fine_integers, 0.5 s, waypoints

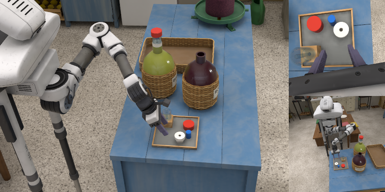R 656 74 933, 44 9 -89, 19 -98 -1, 55. Base. Camera 904 -1143 2167, -20 74 -65, 98 19 -7
65571,7364,93322,-29965,-2805,-7073,5529,0,0,0

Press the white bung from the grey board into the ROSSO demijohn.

71214,6119,92730,-30057,-2038,-7313,5529,-2,16,0
